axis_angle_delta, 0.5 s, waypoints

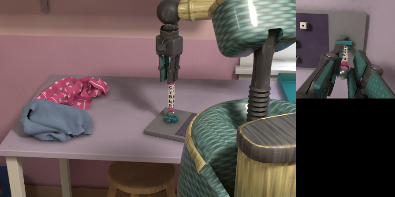R 728 -47 205, 0 -1 -100, 83 55 0, 18. Camera -774 502 870, 86 -27 -43, -30 -95 -1

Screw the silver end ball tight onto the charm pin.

position: 0.1 -0.3 -0.1; rotation: -0.92 0.38 -0.10 0.1; gripper: 3.0
